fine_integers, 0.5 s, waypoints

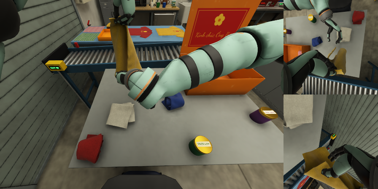R 528 47 227, 91 -19 -38, 15 98 -15, 34, tips 13 16 105, 18 63 105, 4 63 105. L 614 83 387, 53 55 -64, 32 57 76, 0, tips 10 -32 105, 18 -38 104, 3 -40 107. Base. Head 0 36. Camera 212 0 475, 64 0 -77, 0 -100 0
52759,4650,22714,527,19638,-2420,3407,1277,1628,10475,1753,6278,10519,369,6312,10522,61378,8318,38658,7491,24309,10636,0,996,-3195,10477,1788,-3801,10407,330,-4044,10668,0,0,0,12,6209

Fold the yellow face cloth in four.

55280,6479,23196,2376,19525,-2788,3388,1263,1639,10474,1763,6292,10524,402,6331,10529,61387,8354,38654,7481,24313,10631,0,1858,-7297,7899,1409,-1369,8806,493,-2394,9622,0,1,-1,12,6213
